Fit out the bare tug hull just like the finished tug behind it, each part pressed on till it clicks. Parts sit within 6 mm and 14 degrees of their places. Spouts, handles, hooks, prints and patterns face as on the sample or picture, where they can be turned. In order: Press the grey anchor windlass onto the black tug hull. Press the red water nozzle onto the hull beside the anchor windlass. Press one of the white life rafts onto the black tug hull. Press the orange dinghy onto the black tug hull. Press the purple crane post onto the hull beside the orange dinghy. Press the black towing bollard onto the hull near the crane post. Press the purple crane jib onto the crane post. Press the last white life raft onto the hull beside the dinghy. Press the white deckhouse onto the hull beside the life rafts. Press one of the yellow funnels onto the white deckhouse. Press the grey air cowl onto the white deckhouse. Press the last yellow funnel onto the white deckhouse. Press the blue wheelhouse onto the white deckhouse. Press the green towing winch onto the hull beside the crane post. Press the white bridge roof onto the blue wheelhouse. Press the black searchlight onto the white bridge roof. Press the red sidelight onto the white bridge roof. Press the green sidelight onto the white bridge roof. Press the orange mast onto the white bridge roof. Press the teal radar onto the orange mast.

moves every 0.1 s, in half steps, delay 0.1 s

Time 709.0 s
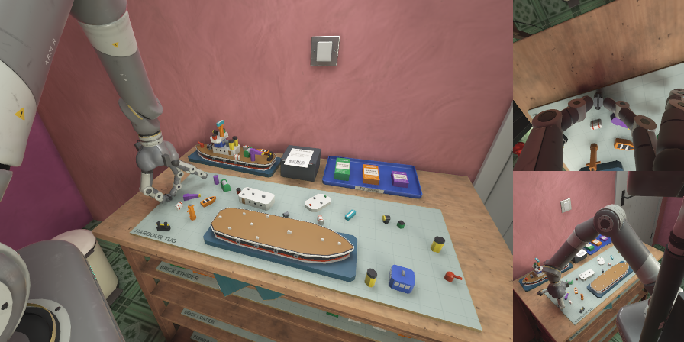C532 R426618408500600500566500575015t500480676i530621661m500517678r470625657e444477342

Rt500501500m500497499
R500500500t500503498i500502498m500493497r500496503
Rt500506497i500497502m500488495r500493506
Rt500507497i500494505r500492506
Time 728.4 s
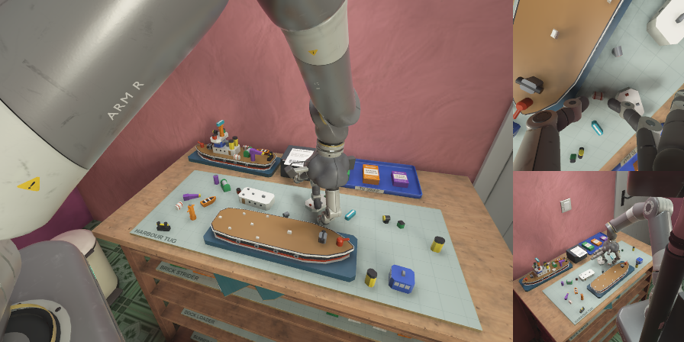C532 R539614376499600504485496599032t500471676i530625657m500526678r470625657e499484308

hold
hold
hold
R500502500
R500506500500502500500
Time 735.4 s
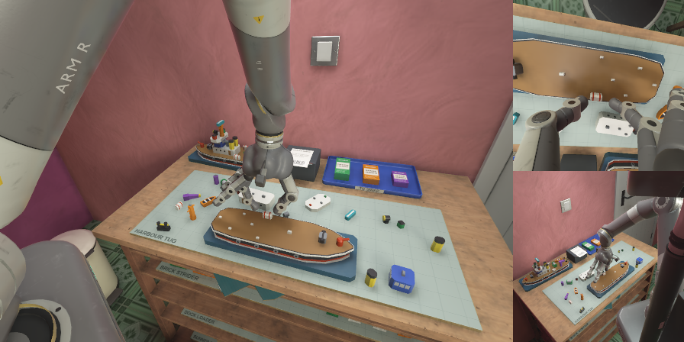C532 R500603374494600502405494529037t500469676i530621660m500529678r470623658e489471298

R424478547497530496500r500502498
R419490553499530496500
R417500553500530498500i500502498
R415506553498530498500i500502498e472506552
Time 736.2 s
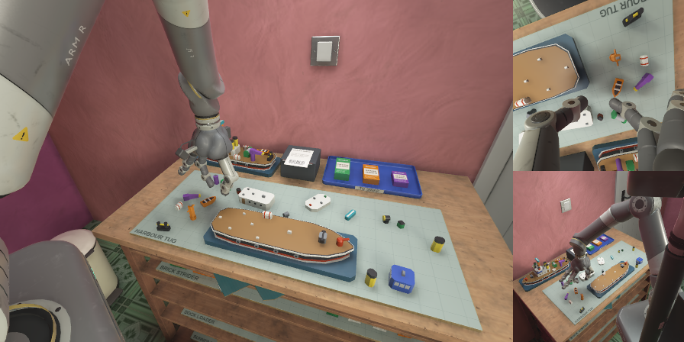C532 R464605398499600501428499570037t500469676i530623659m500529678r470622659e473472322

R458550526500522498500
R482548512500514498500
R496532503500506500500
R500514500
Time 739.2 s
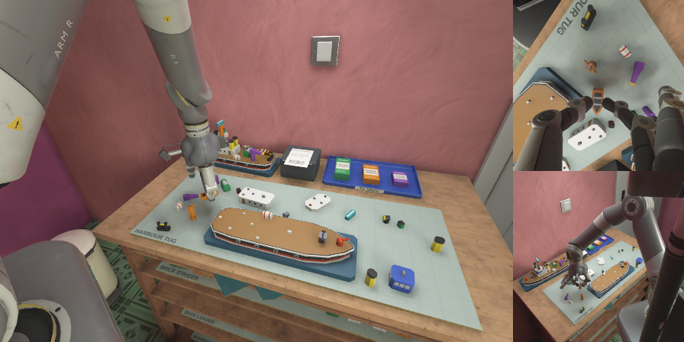C532 R464604391500600499473501596015t500478676i530606671m500516678r470603673e466466318

R547472417496554501500i500498501r500498501
R547482417496556501500i500499500r500501499
R545492420496554501500
R540510431496544501500t500508497i500498501m500489496r500499500
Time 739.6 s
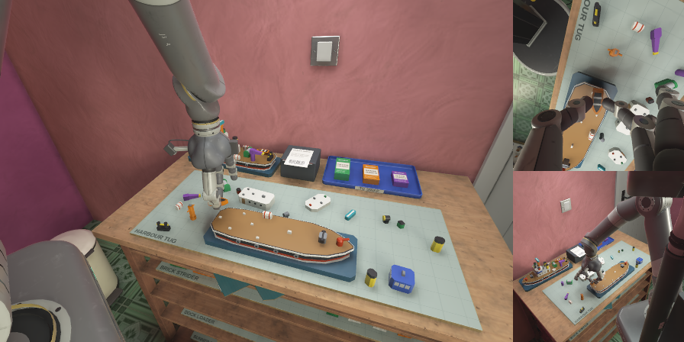C532 R474599373499600498515502599015t500478676i530604672m500516678r470601674e462458305

R528526448498532500500i500495502r500497501
R515532473498516500500
R504528491i500496502r500496501
R500516500i500495502r500496502
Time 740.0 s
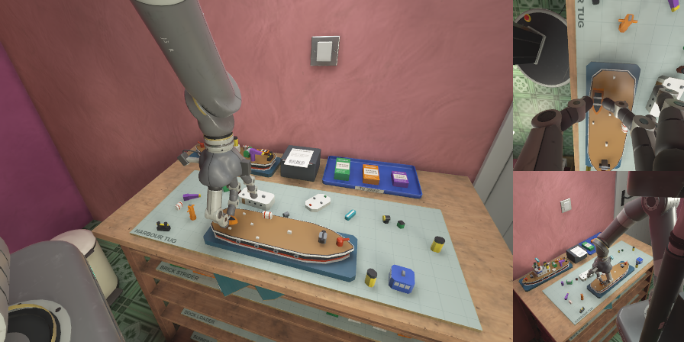C532 R479604363498600497535504594015t500478676i530599674m500516678r470598675e464459305

R500508502
hold
R500502500
hold
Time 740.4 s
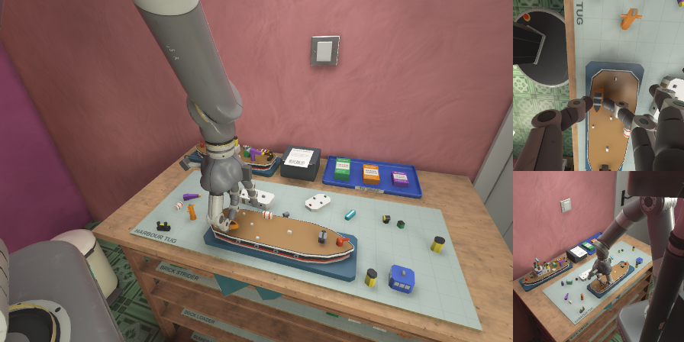C532 R479606363498600496534504594015t500478676i530595676m500516678r470595677e465460306

hold
hold
R502500502
R503502504500498500500
R500506502
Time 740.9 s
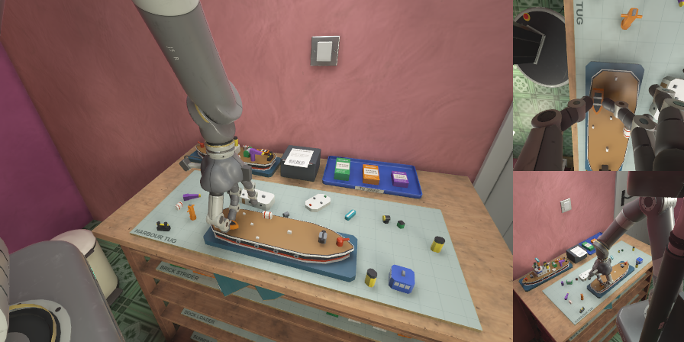C532 R479606363498600496534504594015t500478676i530595676m500516678r470595677e465460307

R500508500
R500510500
R500514500
R500510500
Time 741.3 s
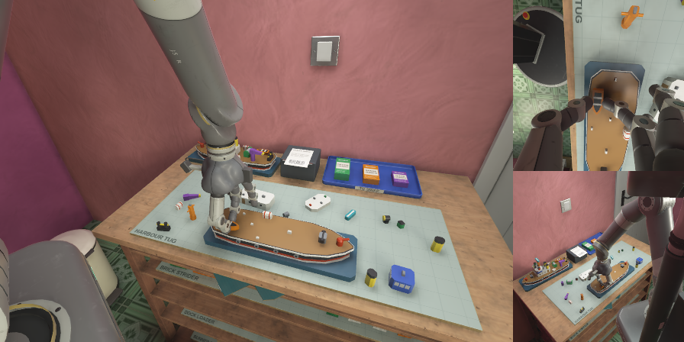C532 R479608364498600496533504594015t500478676i530595676m500516678r470595677e466461308

hold
hold
R500508500t500511496i500502499m500485494r500502498
R500512500t500521492i500506498m500471486r500506497
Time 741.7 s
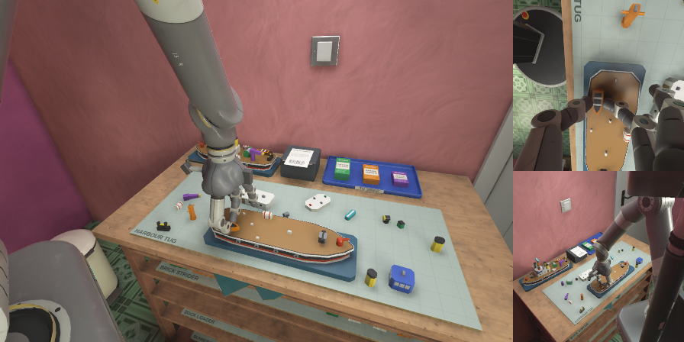C532 R480609364498600496533504594015t500478675i530595676m500516678r470595677e466461308

R500516500t500530485i500505498m500457474r500505498
R500520500t500531485i500500499m500457474r500501500
R500524500i500497501m500456473r500497501
R500526498i500497501m500457474
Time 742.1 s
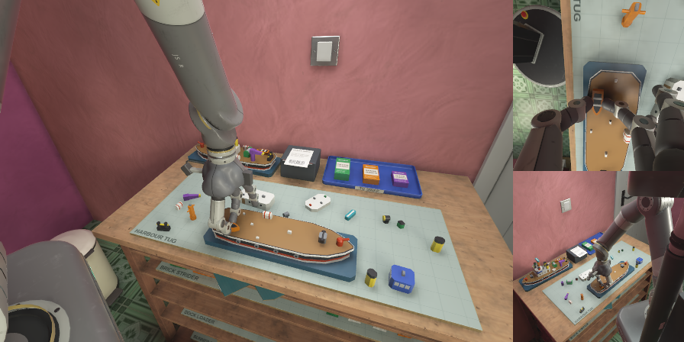C532 R480610364498600497533504594013t500479675i530598675m500515676r470599675e467462309

Ri500498501r500497501
hold
hold
R500510498t500524490m500467484
R500500498t500509497m500488496
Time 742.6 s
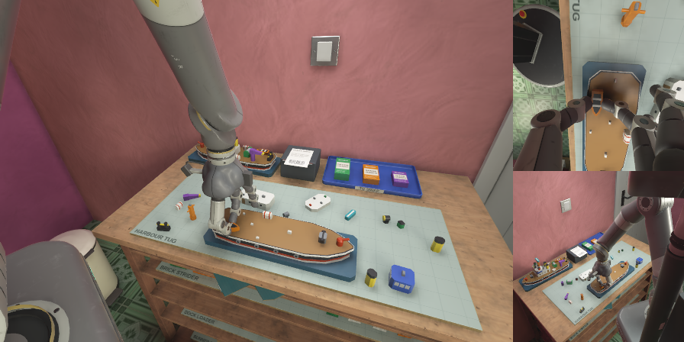C532 R480610364499600497533503594013t500478675i530596675m500514675r470595676e466461309

R500498498t500499500m500499500r500501500
Rt500498500m500501500
Rt500497499m500502499
Rt500496499m500503499r500499500
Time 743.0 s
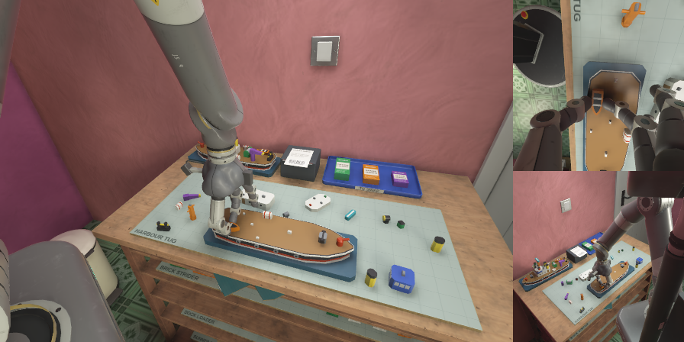C532 R480609364498600497533504594018t500476675i530596675m500517677r470596676e466461309

Rt500494500i500514493m500509501r500513492
Rt500496501i500517491m500511502r500519489
R498496502500502500500t500498501i500516490m500511502r500520488
R499486504500510500500i500515489m500510502r500516489
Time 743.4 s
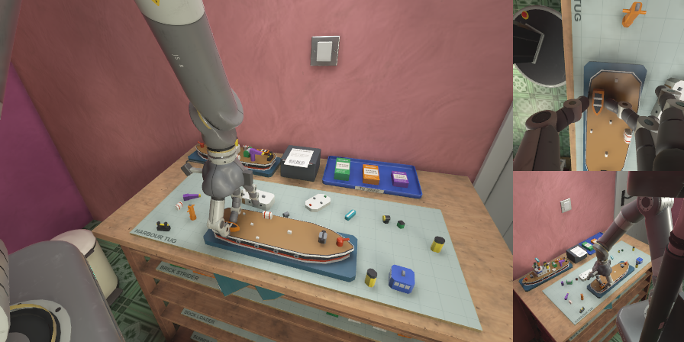C532 R479609364498600496534504594030t500471675i530609669m500524677r470611668e466461308

R495476517502520500500i500512491r500510492
R486468545502532500500i500509493m500499500r500506495e489496504
R479466571500538500500m500497500r500503497e490504520
R476474586500540498500m500496500e489512537
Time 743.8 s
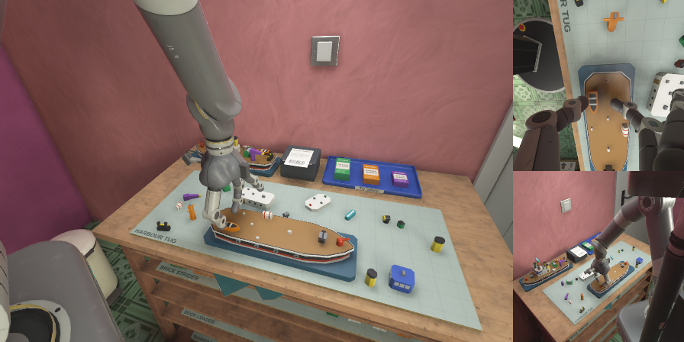C532 R478603371498600498551503586037t500470676i530623658m500530678r470623658e463461310

R471482591502540498500i500501499m500498500r500501499
R471488593502540500500
R472492595502540500500
R472496595502540500500
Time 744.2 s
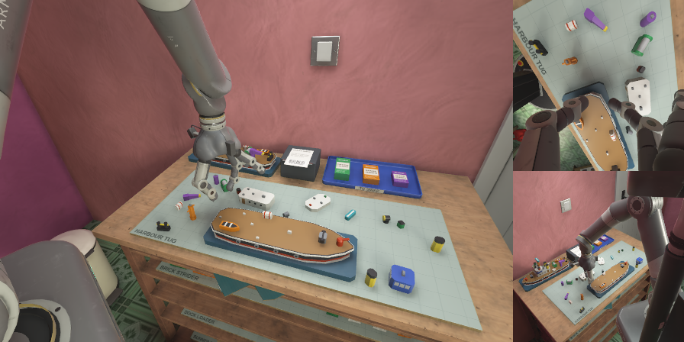C532 R472600391498600498575503566034t500470676i530624657m500528678r470625657e461466321

R472498595502540498500
R472502595502540498500
R472506595502540498500
R471514593502540498500
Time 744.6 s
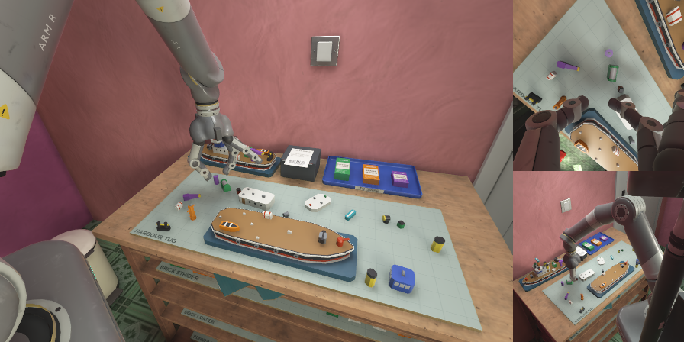C532 R466600413499600499592502539034t500470676i530625657m500528678r470625657e457474335

R475524582504536499500
R484538554504526499500
R493542526502516500500
R500530508
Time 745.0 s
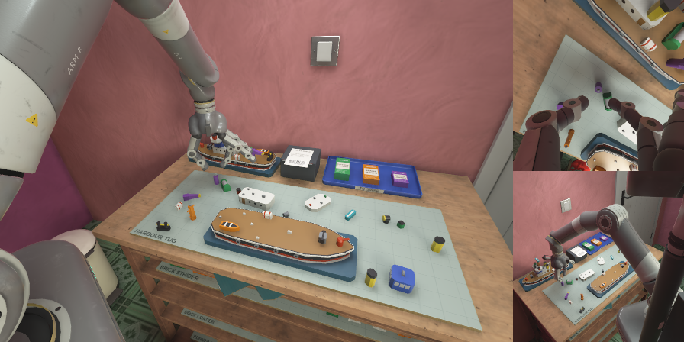C532 R461606428499600499599501516034t500470676i530625657m500528678r470625657e454484346

R500514502502502500500
hold
R500502498
hold
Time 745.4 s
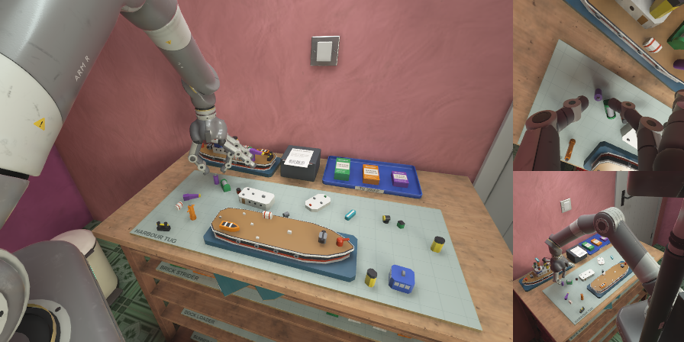C532 R461609429500600500599500514034t500470676i530625657m500528678r470625657e454485347

hold
R500518498500494500500t500501500m500498500
R500534498500488500500t500505500m500495500
R500534498
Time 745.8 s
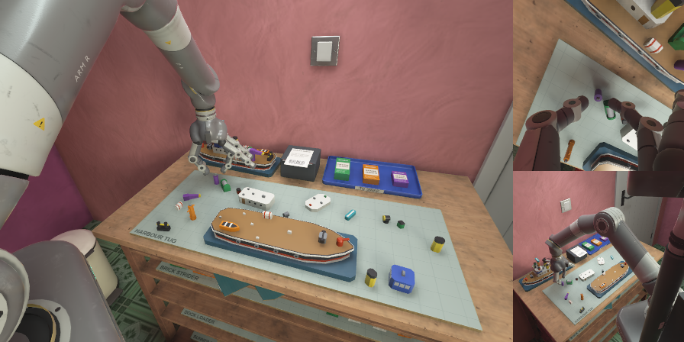C532 R461612428500600500599500517032t500471676i530625657m500527678r470625657e455487348

R500524500t500505500m500495500
R500514498t500505500m500495500
R500506500t500505500m500495500
Rt500505500m500495500
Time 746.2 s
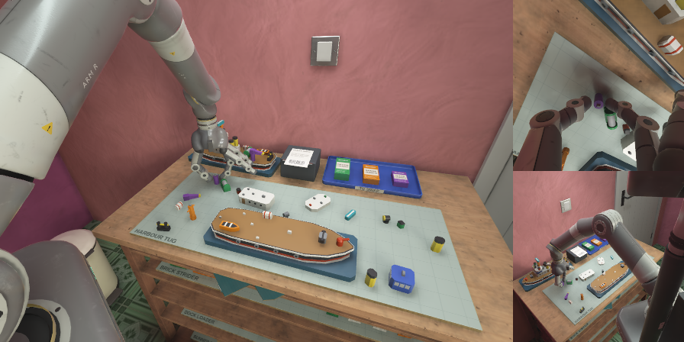C532 R461617428500600500598500519020t500477676i530625657m500521678r470625657e455488349

Rt500505500m500495500
Rt500505500m500495500
Rt500501499i500499501m500496498r500499501
Rt500504498i500495504m500492496r500495504
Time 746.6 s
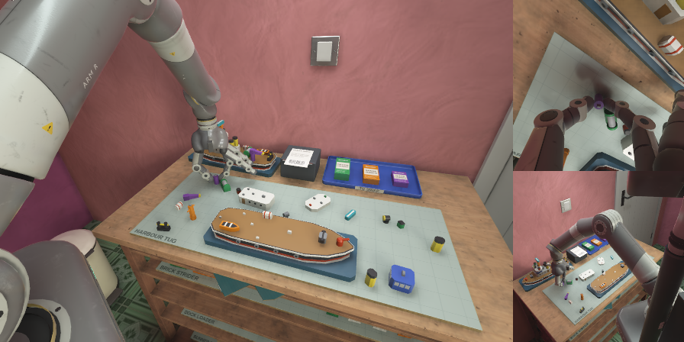C532 R461617428500600500598500519013t500481676i530625657m500518679r470625657e455488349

Rt500506497i500493506m500488495r500493506
R502498500t500510496i500492506m500485494r500492506
R502486498500502500500t500519492i500492506m500472486r500492506
R503472493500506500500t500528485i500492506m500458474r500492506
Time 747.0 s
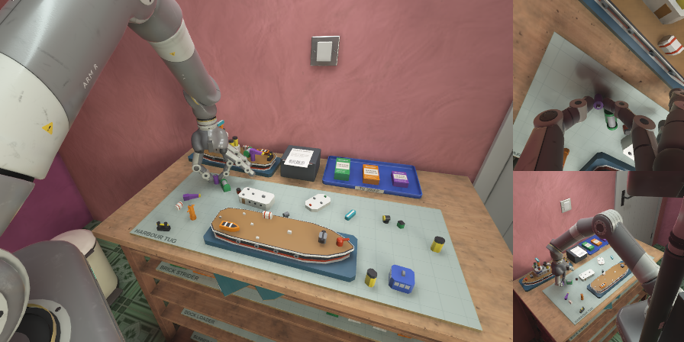C532 R461616428500600500598500519011t500481675i530617663m500516677r470617663e455488349

R513454475500512498500t500529485i500492505m500457474r500492505
R525444452500516498500i500492505m500457473r500492505
R536444432500520498500i500492505m500456473r500492505
R544454420500522498500i500492505r500492505e510442435
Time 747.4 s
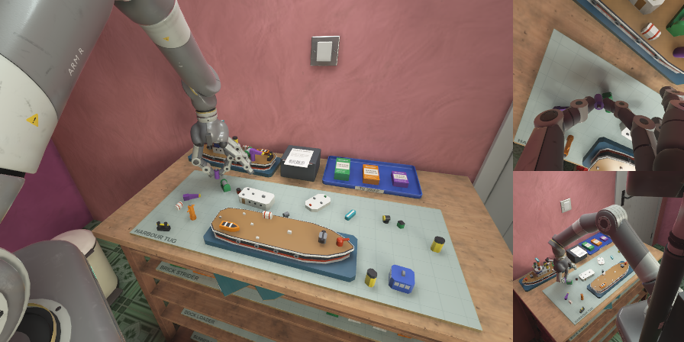C532 R465606421501600500600499509009t500483674i530607670m500516677r470607670e454477339

R546466414500522498500i500492505r500492504
R548472409498524498500i500494503r500493503
R547478407498524498500r500494503
R546484410500522498500
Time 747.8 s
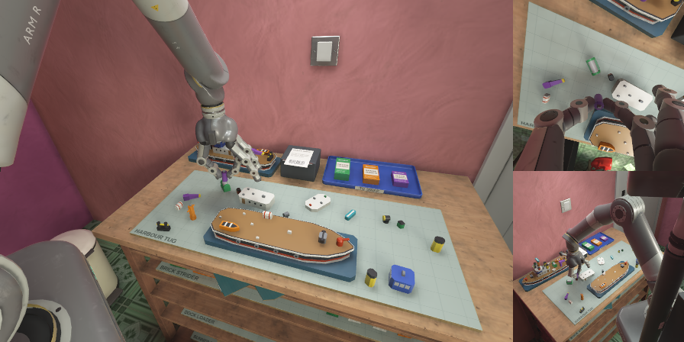C532 R475598401502600500600498491009t500483674i530598675m500516677r470597675e455466325

R548492409498522500500i500498501
R548500411498520500500
R540514425498516498500
R528526444498510498500
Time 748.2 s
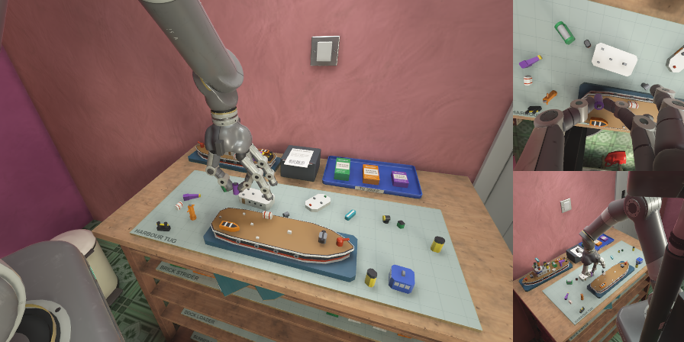C532 R485598381503600500597497475009t500483674i530596676m500516677r470595676e455460315

R513530473
R505526493
R502518500
hold
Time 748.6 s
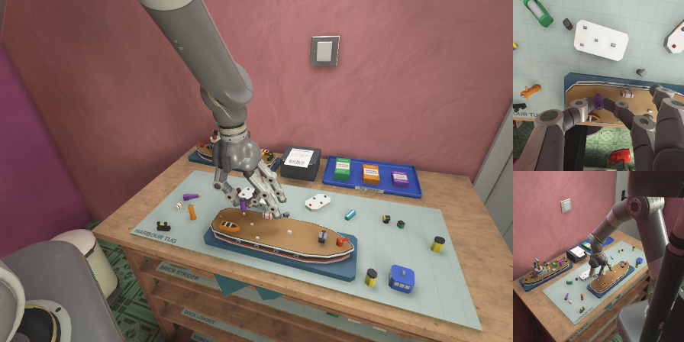C532 R488603376503600499596497473009t500483674i530596676m500516677r470595676e457462316

R500502500
R498502500
R498502500500502500500
R500500500
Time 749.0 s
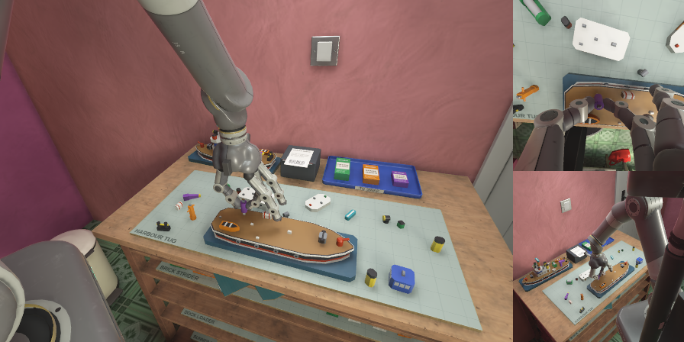C532 R487604376503600499596497472009t500483674i530596676m500516677r470595676e457462317

hold
hold
R500502500500496500500
R498506502
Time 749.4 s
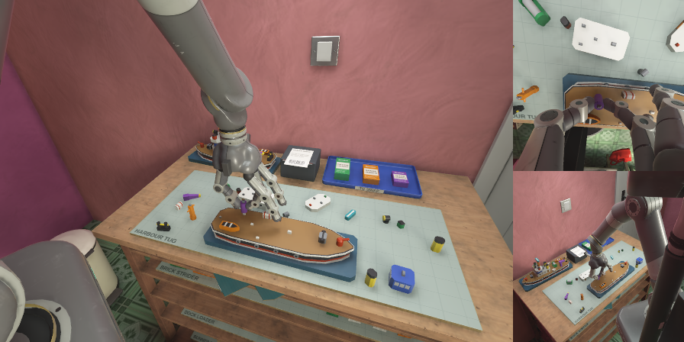C532 R488605376503600499596497473009t500483674i530596676m500516677r470595676e457462317

R498514500500498500500
R500520500
R500514500
R500506500
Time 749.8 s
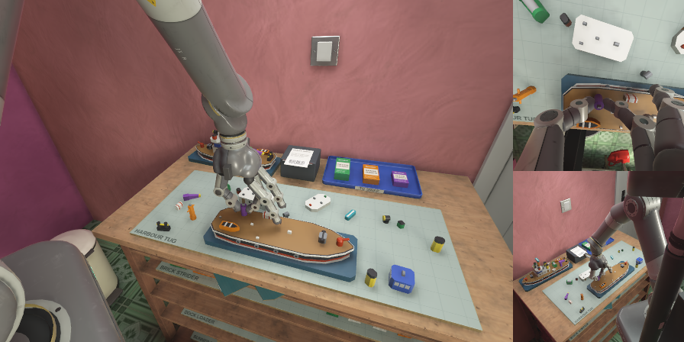C532 R487607376503600499596497474009t500483674i530596676m500516677r470595676e458463318

hold
hold
R500518500
R500530500
hold
